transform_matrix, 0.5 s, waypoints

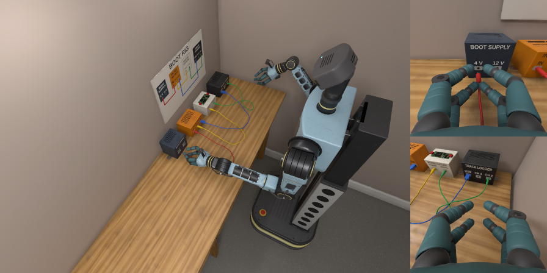R 445 -387 953, 76 20 -61, 26 -97 1, 16, tips 19 -16 131, 19 16 131, -19 16 131, -19 -16 131. L 588 233 879, 98 -2 -21, -2 -100 0, 14, tips 19 15 132, 19 -15 131, -19 -7 131, -19 8 132. Base. Camera 107 737 1945, 34 -49 -80, -87 -48 -8
right matrix: 0.590 0.259 0.764 0.445 0.164 -0.966 0.201 -0.387 0.790 0.007 -0.613 0.953; gripper: 0.016; thumb: 0.019 -0.016 0.131; index: 0.019 0.016 0.131; middle: -0.019 0.016 0.131; ring: -0.019 -0.016 0.131
left matrix: 0.214 -0.024 0.976 0.588 -0.002 -1.000 -0.025 0.233 0.977 0.004 -0.214 0.879; gripper: 0.014; thumb: 0.019 0.015 0.132; index: 0.019 -0.015 0.131; middle: -0.019 -0.007 0.131; ring: -0.019 0.008 0.132
base: 0.000 0.000 0.000

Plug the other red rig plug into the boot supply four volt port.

right matrix: 0.591 0.259 0.764 0.445 0.164 -0.966 0.201 -0.387 0.790 0.007 -0.613 0.953; middle: -0.019 0.017 0.131; ring: -0.019 -0.017 0.131
left matrix: 0.190 -0.051 0.981 0.602 -0.008 -0.999 -0.050 0.234 0.982 0.002 -0.190 0.877; middle: -0.019 0.003 0.127; ring: -0.019 -0.002 0.127
